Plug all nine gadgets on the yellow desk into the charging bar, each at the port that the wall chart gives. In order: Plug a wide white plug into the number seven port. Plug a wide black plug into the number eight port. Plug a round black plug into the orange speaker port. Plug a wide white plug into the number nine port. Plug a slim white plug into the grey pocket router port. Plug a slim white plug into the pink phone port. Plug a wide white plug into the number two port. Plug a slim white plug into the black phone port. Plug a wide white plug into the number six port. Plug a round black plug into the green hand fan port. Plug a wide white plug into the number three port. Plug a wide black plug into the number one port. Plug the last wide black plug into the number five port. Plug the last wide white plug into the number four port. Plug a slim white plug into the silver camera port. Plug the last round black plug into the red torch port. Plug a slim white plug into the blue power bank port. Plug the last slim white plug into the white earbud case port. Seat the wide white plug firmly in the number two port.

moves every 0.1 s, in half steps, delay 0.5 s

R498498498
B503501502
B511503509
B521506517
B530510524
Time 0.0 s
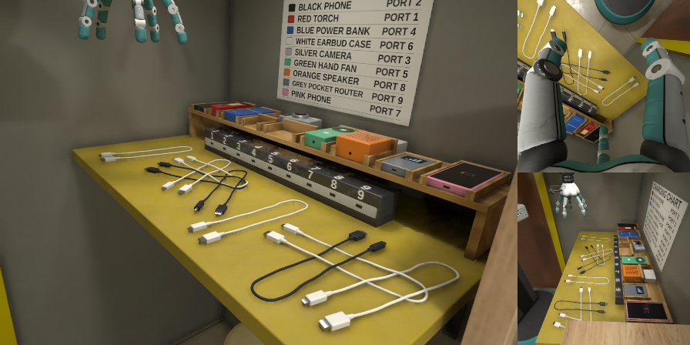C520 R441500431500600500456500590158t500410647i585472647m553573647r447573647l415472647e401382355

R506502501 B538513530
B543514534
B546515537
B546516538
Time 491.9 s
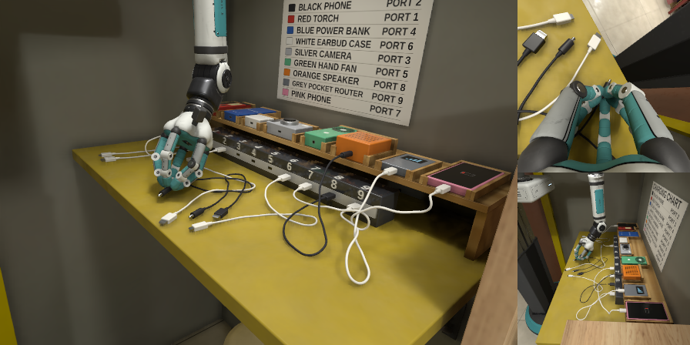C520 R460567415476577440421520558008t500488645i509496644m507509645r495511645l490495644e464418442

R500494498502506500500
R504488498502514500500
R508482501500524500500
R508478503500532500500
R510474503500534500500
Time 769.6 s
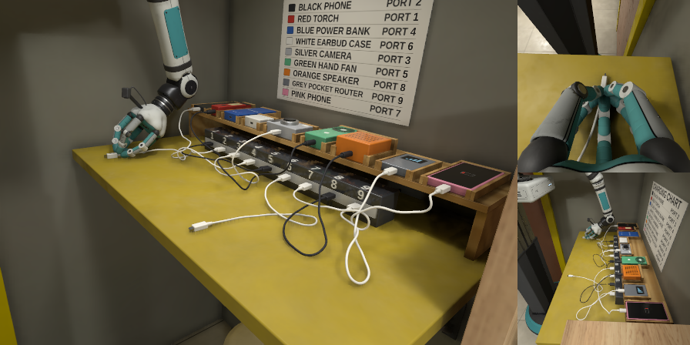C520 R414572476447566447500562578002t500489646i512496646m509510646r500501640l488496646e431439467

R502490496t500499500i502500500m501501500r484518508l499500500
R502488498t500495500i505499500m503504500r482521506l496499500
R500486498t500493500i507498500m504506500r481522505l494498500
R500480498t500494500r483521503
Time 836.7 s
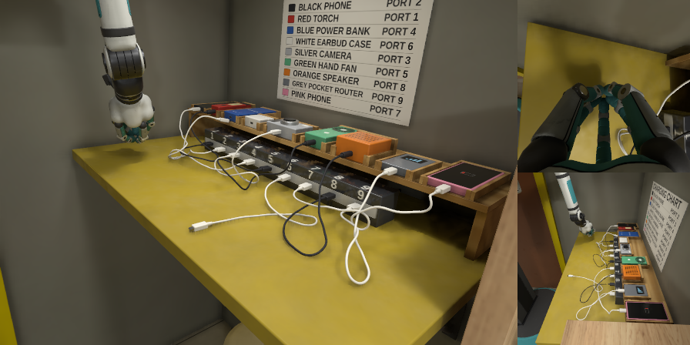C520 R421562480482578560598521502008t500488647i512496647m507509647r493511648l489497647e420415416

R493504493500462500500
R495504493500462500500
R495504493500464500500
R493504491500464500500
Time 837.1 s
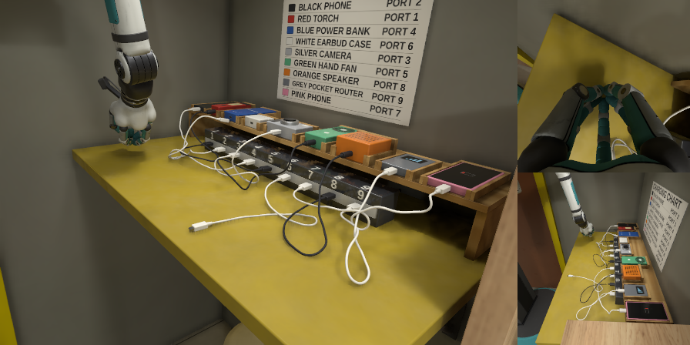C520 R419564479468577554594520527008t500488647i512496647m507509647r493511648l489497647e423419415

R493504491500462500500
R493506493500462500500
R493508491500464500500
R493508489500464500500
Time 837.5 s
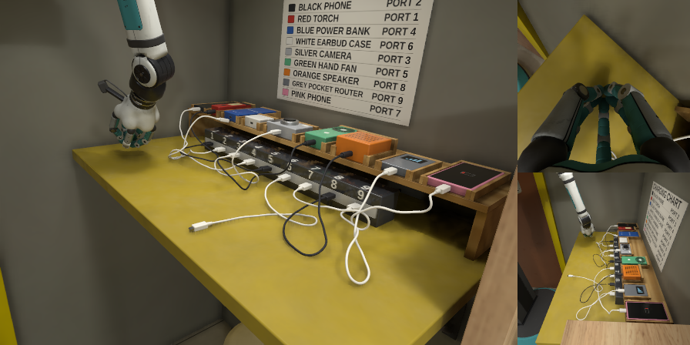C520 R417565478454577543583520553008t500488647i512496647m507509647r493511648l489497647e426423415

R493510487500464500500
R493512487500466500500
R497508490500474500500
R499504492500480500500t500500499i500500499m501501499r500499499l499499499
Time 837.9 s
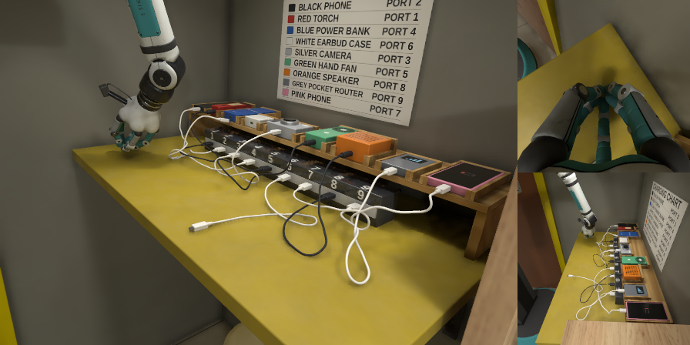C520 R415567476444578528564520574008t500488647i512496647m507509647r493511648l489497647e426429415

R498498496500476502500t500499499i501500499r500500499l498499499
R500494498502472502500t500500499i500500499r500499499l499500500
R500496500502480504500t500497499i503499499m502503500r498502499l496499500
R496496500501492506500t500498500i502500500m501502501r499501500l498499501
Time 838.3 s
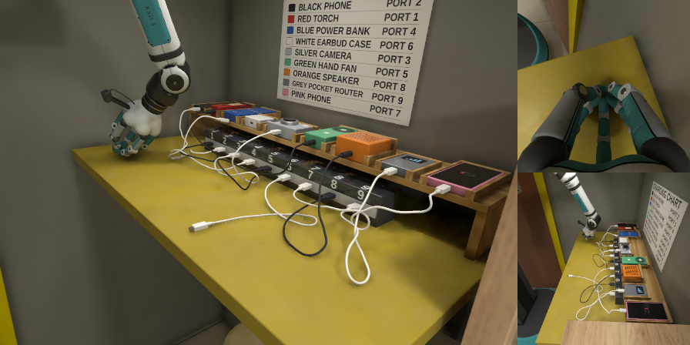C520 R414569474438577514544520587008t500488647i512496647m507509647r493511648l489497647e425436415

R494496497501500506500t500495500i505499500m503504500r497504500l495498500
R496496498501502506500t500498500i502499500m501502500r499502500l498499500
R496496498501500508500t500495500i505498500m503504500r497504500l495499500
R494496497501500508500t500499500i502499500m501502500r499502500l498500500
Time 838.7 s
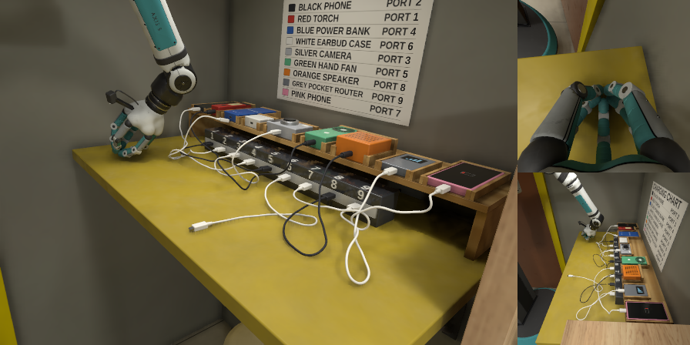C520 R414569474435576503528520594011t500487646i513496646m508511646r492511647l487496647e424441415

R494496497501500506500t500496500i505499500m503504500r497504500l496499500
R494494497501500506500t500498500i502500500m501502500r499502500l498499500
R496494498500500504500t500495500i505499500m503504500r497504500l495498500
R496494498t500493500i507498500m504506500r496506500l493497500
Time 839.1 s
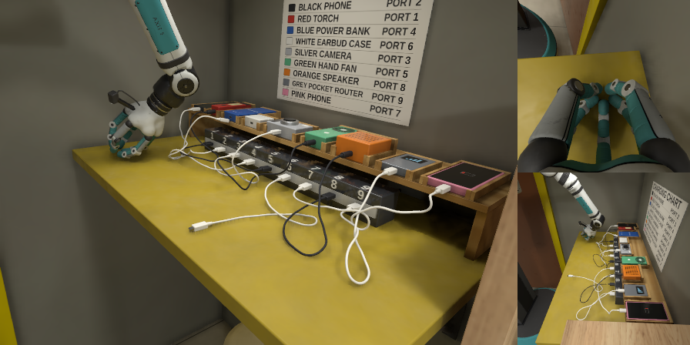C520 R413569474431573503527521594018t500483646i516495646m510514646r490514647l484495646e425444415

R496494498m504505500
hold
hold
Rl499500500
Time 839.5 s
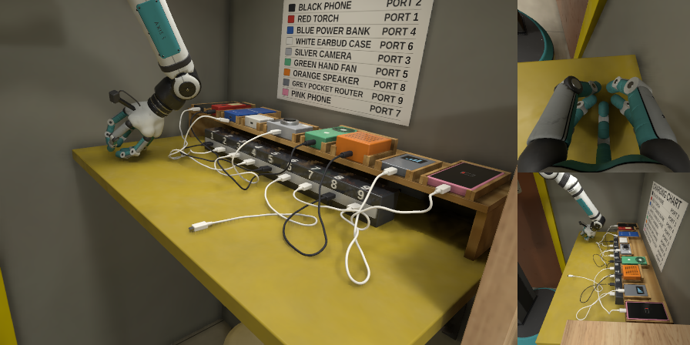C520 R412568474428570503526522594026t500479646i520494646m512517646r488517646l480494646e425445415

R500494496i499500500l500501500
R503470492500506498500t500503499i496501499m498496498r503496498l504502498
R507442489501512494500t500501500i500500501m500499500r501499500l501500500
R514418485499518490500t500502499i498500499m498498499r502498499l503501499
R516404482497520490500t500507497i490503496m494492496r506491496l510503496
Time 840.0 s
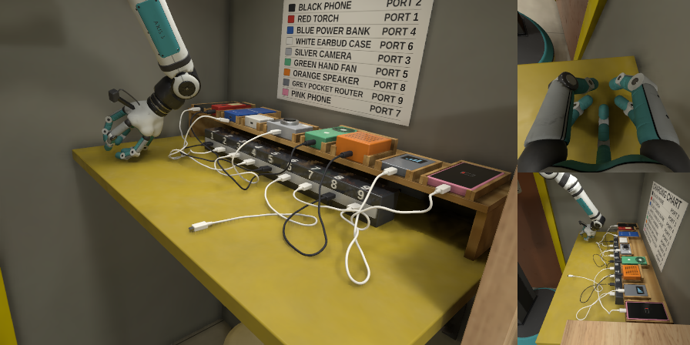C520 R411568474428570503526522594038t500473646i526492646m516522646r484522646l474491646e425445415

R514412483499518492500t500501501i499500501m499499501r500499501l501500501
R510432487499514492500t500504498i493502497m496495497r504494497l506502497
R505462491t500496502i504499502m503504502r497504502l496499502
Rt500498502m502503502r498503502l497499502
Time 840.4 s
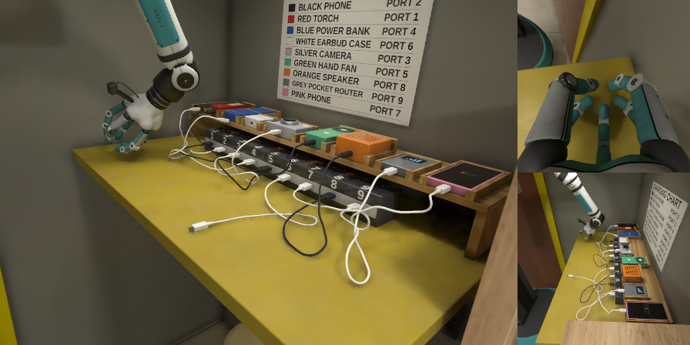C520 R413560473431572508532521592035t500474646i525492646m515520646r485520646l476492646e426428415

R500498498t500498502
hold
hold
R500498498500504500500
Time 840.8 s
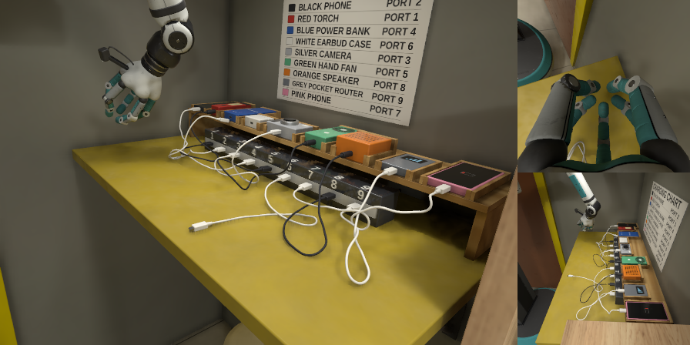C520 R416543470438577516546519587025t500478645i519494644m512516644r488516644l481494644e426409411

R503500506498510498500
R510502517496516496500
R517504526495526491500
R522504533493536489500
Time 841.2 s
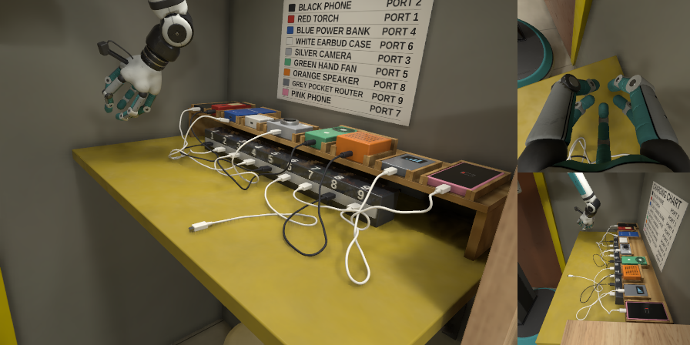C520 R416542470437576515545520587033t500476647i523493646m514520647r486519647l477493647e426409411

R528504539493544489500
R535504544493554489500
R543502547491562487500
R551498546491568487500
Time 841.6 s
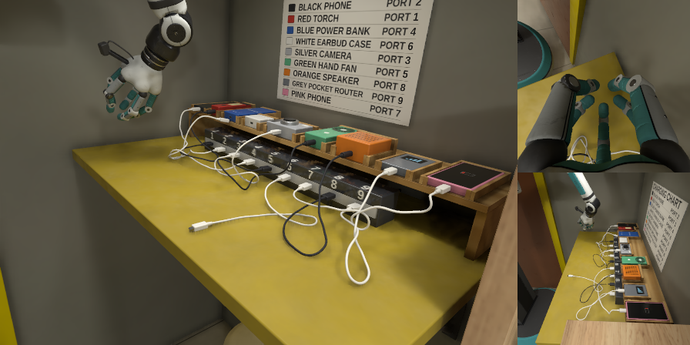C520 R417543473441578519554520582033t500476647i523493646m514520647r486519647l477493647e425409412

R560494543495574489500
R564490537497578492500
R567486528499582492500
R568484520501584492500
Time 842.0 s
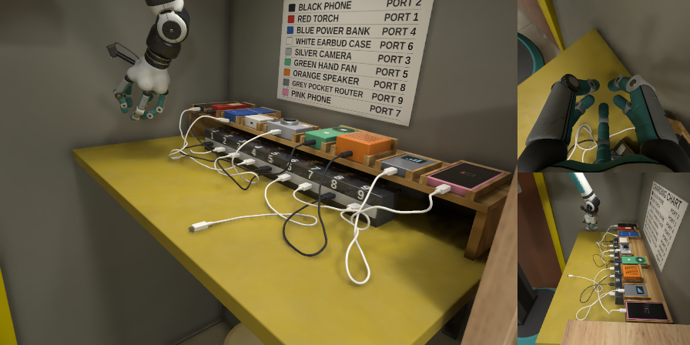C520 R425545483458584533581519555033t500476647i523493646m514520647r486519647l477493647e423407412

R567480510503584494500
R566476501505584494500
R561474491507580495500
R556474482509574493500
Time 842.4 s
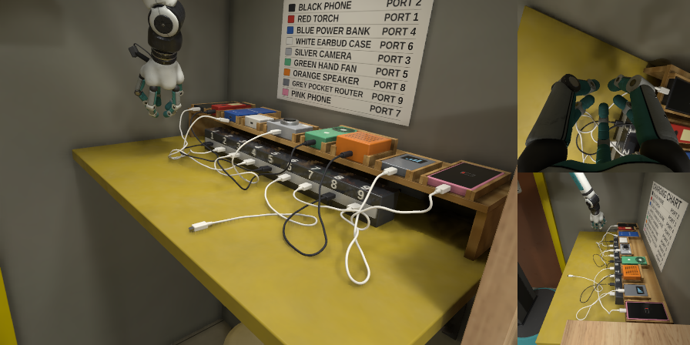C520 R439544493486588545599514502033t500476647i523493646m514520647r486519647l477493647e421404413

R549474475509568493500
R541474474511562493500
R531476473511554495500
R525480473509544495500
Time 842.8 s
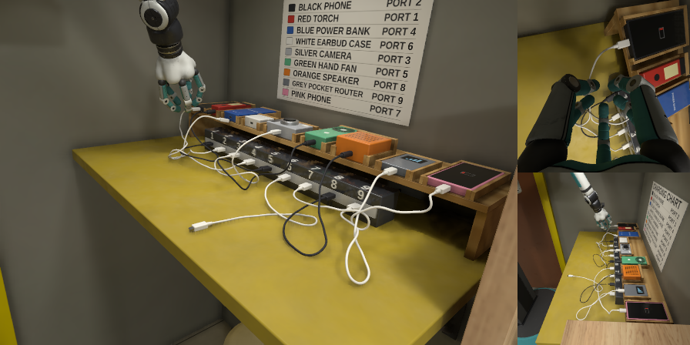C520 R455540496519587545581512442033t500476647i523493646m514520647r486519647l477493647e417402413

R519484476507534495500
R512488481504524496500
R505492489502514498500
R503494494500506498500
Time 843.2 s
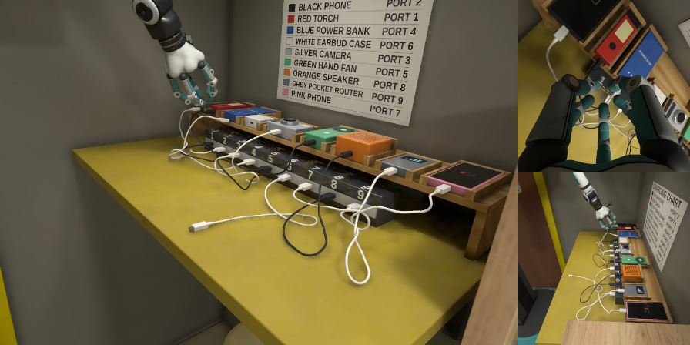C520 R466535491543583536544515412033t500476647i523493646m514520647r486519647l477493647e415399413

hold
hold
R504506498
R512514501
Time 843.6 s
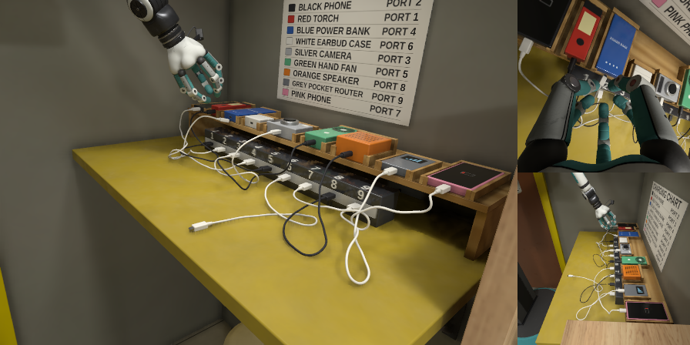C520 R470532487553580528523519404033t500476647i523493646m514520647r486519647l477493647e414399413

R519522506500500502500
R523528509
R521524506500500502500
R516516504
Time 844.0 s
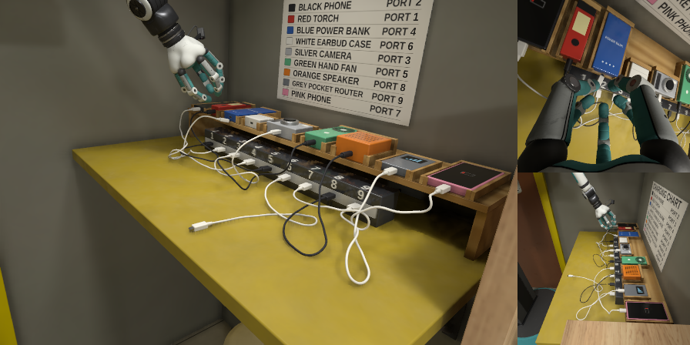C520 R471532487554580527522518404033t500476647i523493646m514520647r486519647l477493647e414399414

R508506501
hold
hold
hold
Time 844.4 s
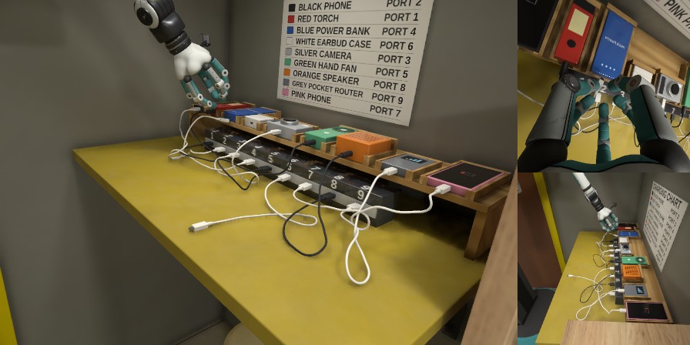C520 R475538489553581527521518404033t500476647i523493646m514520647r486519647l477493647e417406415

hold
R500504498
R500510498500498500500
R500516498
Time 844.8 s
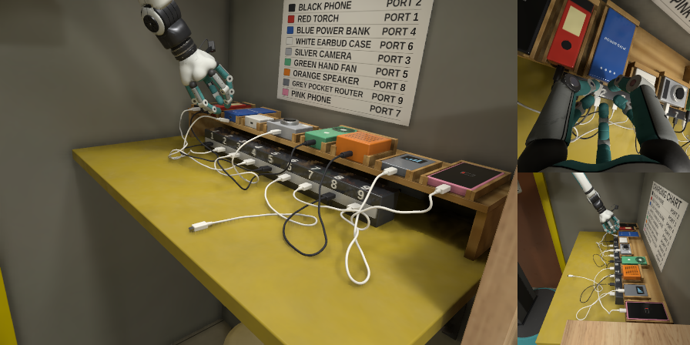C520 R476539489552581527521518404033t500476647i523493646m514520647r486519647l477493647e418407415

R500518496500498500500
R500518496
R502514498502498500500i499500501m500499500
R502510498
R500506498i499500500
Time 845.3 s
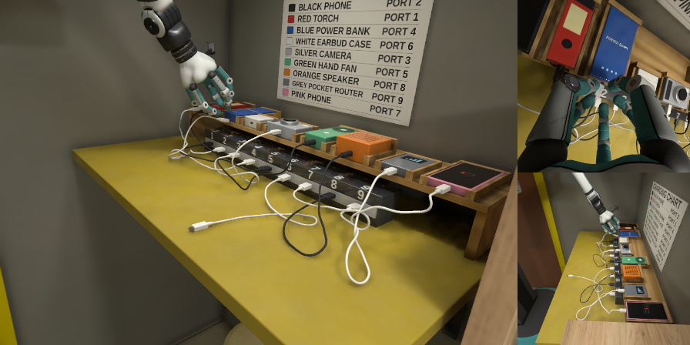C520 R477542490552581527522518404033t500476647i523493646m514520647r486519647l477493647e418410416

R500504496500500500500
R498500496
hold
Rt500502500i499500500m499499500r501498500l502501500
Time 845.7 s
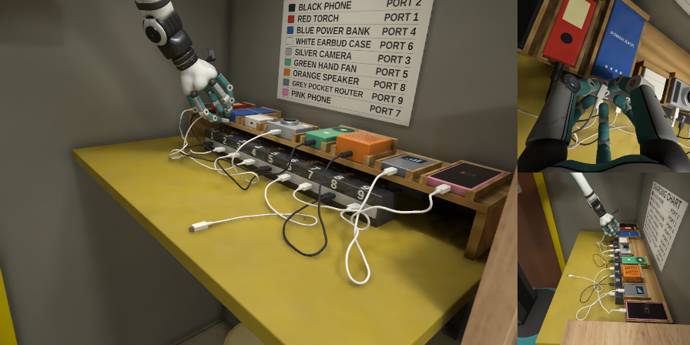C520 R477545490552581528523518405032t500476647i523493647m514519647r486519647l477493647e419413416

Rt500505500i495502500m496496500r503495500l505502500
Rt500508500i492503500m495493500r505493500l508503500
Rt500510500i490503500m493491500r507491500l511503500
Rt500505500i495502500m497495500r504495500l506502500
Rt500505500i495502500m496495499r500499499l501500499
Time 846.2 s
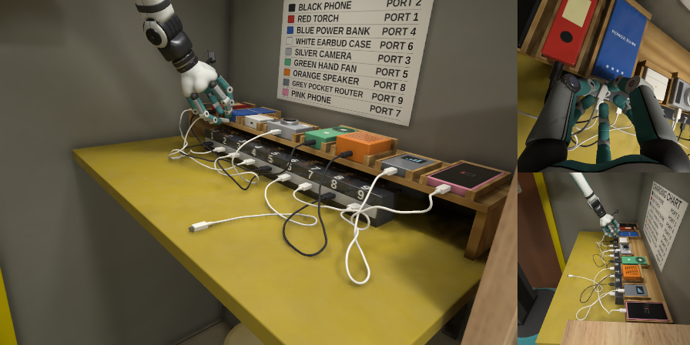C520 R477546490552581528523518404032t500476647i522493646m514519647r486519647l477493647e419413416

Rt500502499i497501498m498497498r503495497l505502497
R502498498t500505497i493502495m495494495r505491494l510504494
hold
Ri494502497m497495497r505491496
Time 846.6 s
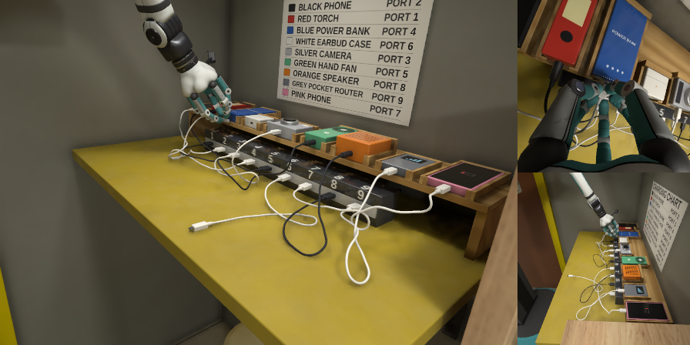C520 R477546490552581528523518404014t500486647i514496647m508511647r491513648l485495648e419413416

Rr504491496l508504496
Rt500504498i493502497m496494497r505491495l509505495
Rt500503498i495502497m497495497r504492495l508505496
Rt500504498i494502496m496495496r505491495l509505495
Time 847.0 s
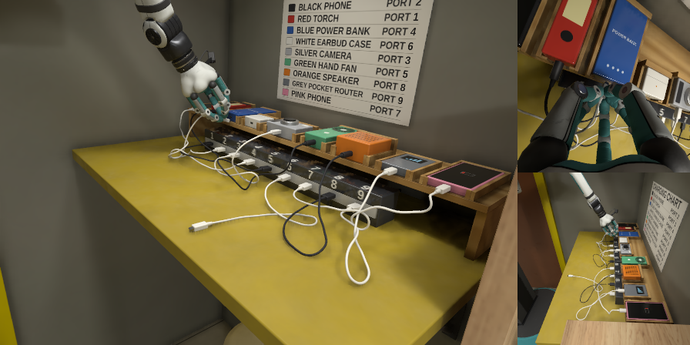C520 R477546490552581528523518404008t500489645i510497645m506508645r493512646l488494646e419413416

Ri493503495m495494495r505490494l510505494
Rt500505497i491503495m495493495r506489493l511506493
Rt500506497i491503495m495492495l512506493
hold
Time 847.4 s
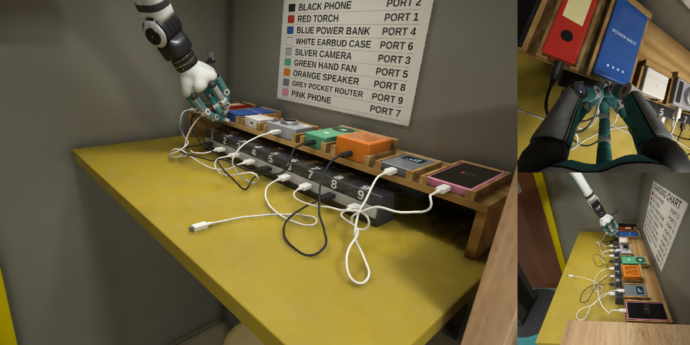C520 R477546490551581528523518404007t500489645i510496645m506508645r494511646l488494646e419413416

hold
hold
hold
hold
R501498494503498492500
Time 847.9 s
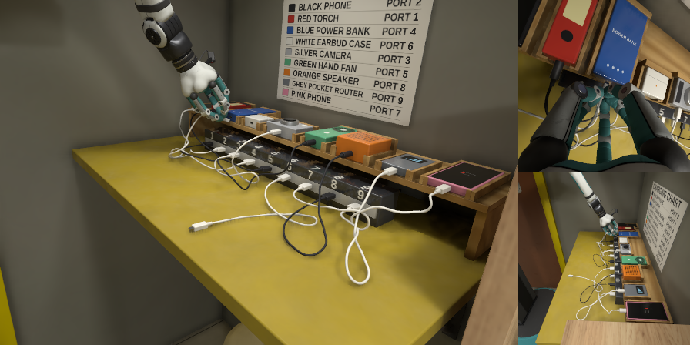C520 R477546490551581528523518404006t500490645i510497645m506508645r494511646l489494646e419413416

R499498492508496487500
R495500491512494483500t500504498i493503496m495494496r505490495l510505495
R493500491514492479500t500503499i495502497m497496497r504492496l508505496
R493500489517488476500t500503498
R495502489519486472500t500504498i494502497m496495497r504491495l508505495
R495504491519488476500t500505497i493503496m495494496r505490494l509505494
R497502494516490482500i491503495m495493495r506489493l511506493
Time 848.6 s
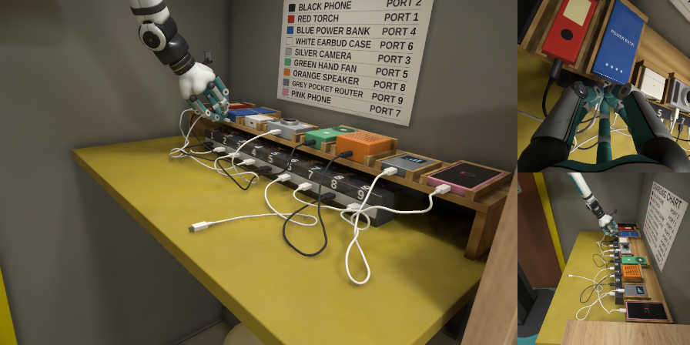C520 R477546489557575533527521406006t500489645i510497645m506508645r494511646l489494646e418413417

R498500496510494487500i493503496m495494496r505490495l509505495
Rt500504498m496495496r504491495l508505495
R498498498i494502497
hold
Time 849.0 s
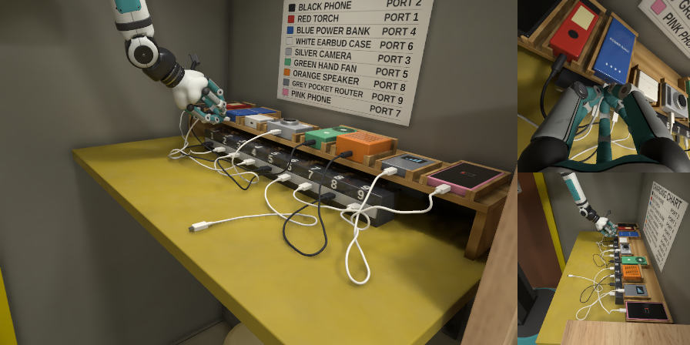C520 R476547488566559547540526412006t500489645i510496645m506508645r494511647l489494647e417417418

hold
R500498496502498500500m496495497
R501496494502496500500
R501496494500494498500
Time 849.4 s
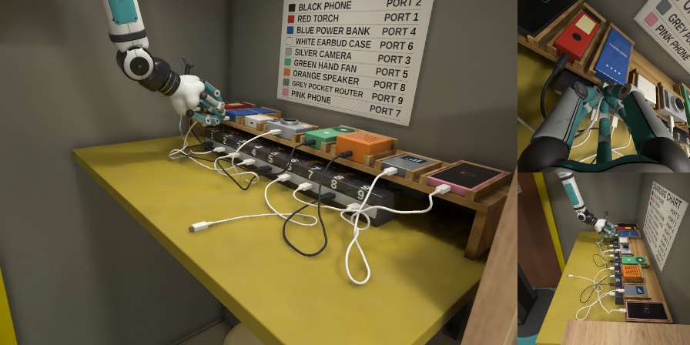C520 R475547488568553551544527414006t500489645i510496645m506508645r494511647l489494647e417420418

R501494494500494498500
hold
hold
R498498498
hold
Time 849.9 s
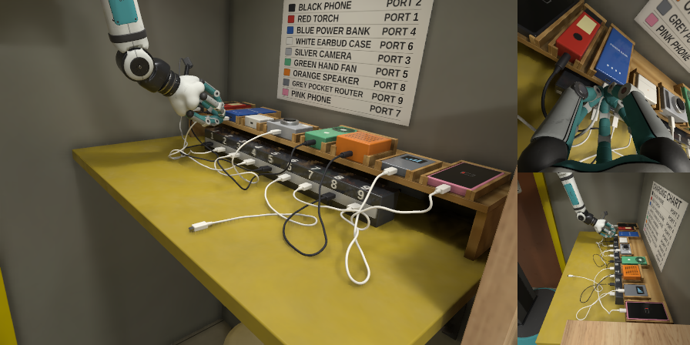C520 R475546487567552553546528415006t500489645i510496645m506508645r494511647l489494647e418419418

hold
R500498498
R502498498
R502498500
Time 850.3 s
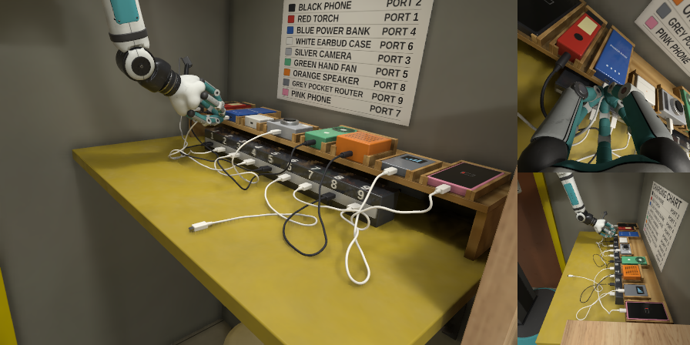C520 R475546487566552554547528416006t500489645i510496645m506508645r494511647l489494647e418419418

R502498500
R504496500
R506496501
R504496502i493503496m496494496l509505495
R504498502t500505497i492503495m495493495r505490494l510506494
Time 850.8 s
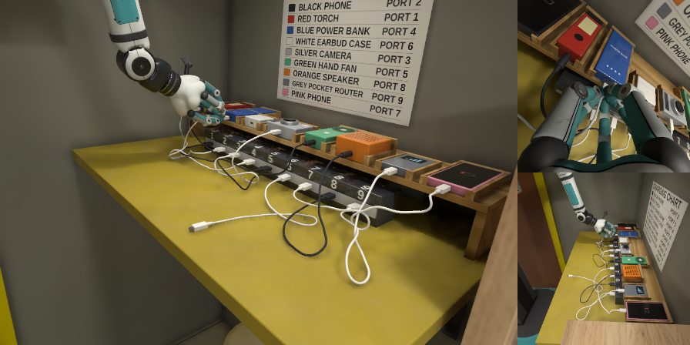C520 R476546488566552554547528416006t500489645i510496645m506508645r494511647l489494647e418419418

Rt500506497i491503494m494492494r506489493l511506493
Ri490504494r507488492l512506492
hold
Rl512506493
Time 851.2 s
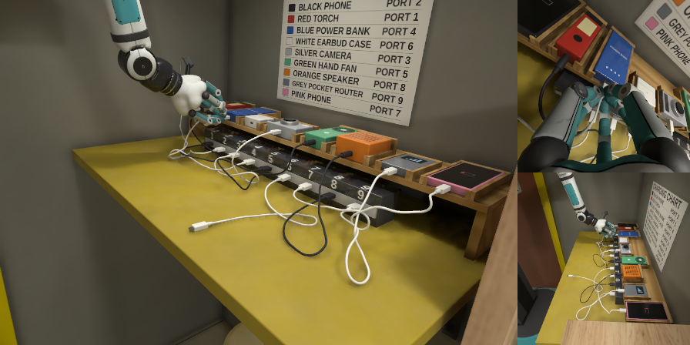C520 R476546488566552554547527416006t500489645i510496645m506508645r494511647l489494647e419419418

hold
R504494500
R506492501
R508492503t500506496
R510492503
R511492505
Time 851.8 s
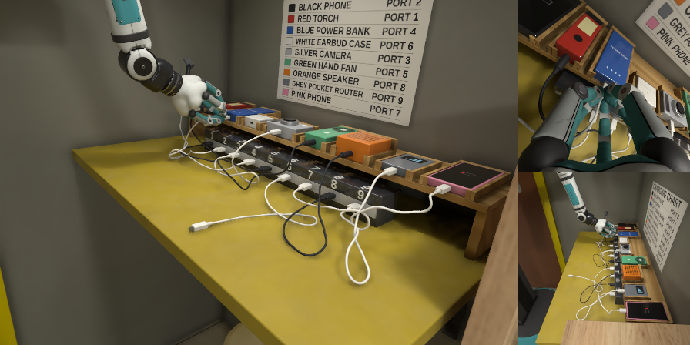C520 R476547488566552554547527416006t500490645i509497645m506507645r494511647l489494646e419420418

R513492508t500506497
R515492510
R515492510
hold
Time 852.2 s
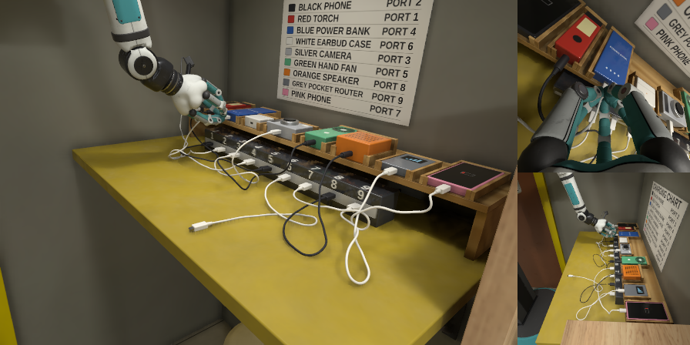C520 R476546488566552554547527416006t500490645i509497645m505507645r494511647l489494646e419419417

hold
hold
R506494503t500508495i488504492m493490492r508486490l515507490
R502496500t500510494i485505490m491487490r511483488l518508488
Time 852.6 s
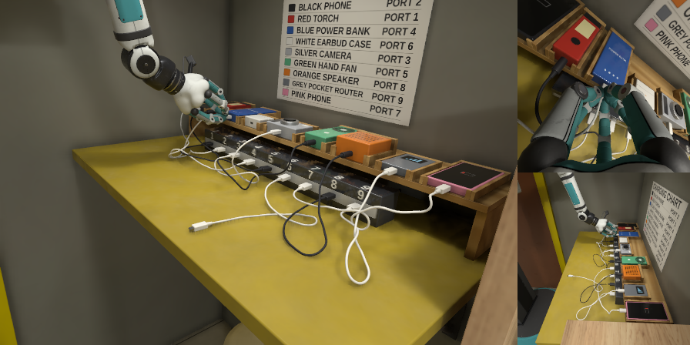C520 R477546489565553554547527416006t500490645i509497645m505507645r494511647l489494647e419419417

R500498498t500507496i489504493m494491493r507487491l514506491
R500496498t500500499i498501499m499499499r502495497l505504497
R500492498t500492502i507498502m505507502r496503500l495500500
R500490498t500496502i504499502m503504502r497501500l497501500
R497488494500500502500t500494501i506498501m504506501r495503500l495501500
